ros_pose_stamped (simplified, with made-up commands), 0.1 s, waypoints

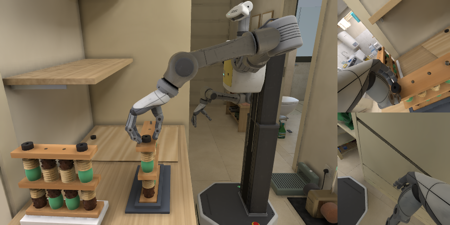R 223 -246 792, -38 0 -93, 93 2 -38, 104, tips 9 -10 133, 25 112 135, 7 113 135, -11 113 131. L 525 732 1120, -2 0 -100, -99 -13 1, 33, tips 15 -27 134, 25 -76 135, 7 -76 135, -12 -73 132. Base. Camera 445 1361 1400, 2 -95 -31, -100 -2 -1
right_pose: {position: {x: 0.2226, y: -0.2463, z: 0.7920}, orientation: {x: -0.688, y: -0.700, z: 0.136, w: 0.135}}
right_gripper: {position: 0.1037}
right_thumb: {thumb_x: 0.0088, thumb_y: -0.0100, thumb_z: 0.1331}
right_index: {index_x: 0.0249, index_y: 0.1123, index_z: 0.1349}
right_middle: {middle_x: 0.0065, middle_y: 0.1127, middle_z: 0.1353}
right_ring: {ring_x: -0.0114, ring_y: 0.1131, ring_z: 0.1313}
left_pose: {position: {x: 0.5250, y: 0.7316, z: 1.1203}, orientation: {x: 0.752, y: -0.660, z: -0.006, w: 0.004}}
left_gripper: {position: 0.0330}
left_thumb: {thumb_x: 0.0147, thumb_y: -0.0268, thumb_z: 0.1341}
left_index: {index_x: 0.0249, index_y: -0.0762, index_z: 0.1353}
left_middle: {middle_x: 0.0066, middle_y: -0.0758, middle_z: 0.1349}
left_ring: {ring_x: -0.0115, ring_y: -0.0728, ring_z: 0.1316}
base: {forward: 0.0000, left: 0.0000, turn_left: 0.000}

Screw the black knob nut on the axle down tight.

right_pose: {position: {x: 0.2226, y: -0.2459, z: 0.7922}, orientation: {x: -0.689, y: -0.699, z: 0.134, w: 0.133}}
right_index: {index_x: 0.0249, index_y: 0.1122, index_z: 0.1349}
right_middle: {middle_x: 0.0065, middle_y: 0.1127, middle_z: 0.1354}
right_ring: {ring_x: -0.0114, ring_y: 0.1130, ring_z: 0.1314}
left_pose: {position: {x: 0.5263, y: 0.7310, z: 1.1190}, orientation: {x: 0.895, y: -0.447, z: -0.003, w: 0.003}}
left_gripper: {position: 0.0327}
left_thumb: {thumb_x: 0.0143, thumb_y: -0.0262, thumb_z: 0.1342}
left_index: {index_x: 0.0252, index_y: -0.0747, index_z: 0.1357}
left_middle: {middle_x: 0.0066, middle_y: -0.0752, middle_z: 0.1347}
left_ring: {ring_x: -0.0115, ring_y: -0.0751, ring_z: 0.1316}
base: {forward: 0.0001, left: -0.0008, turn_left: 0.000}
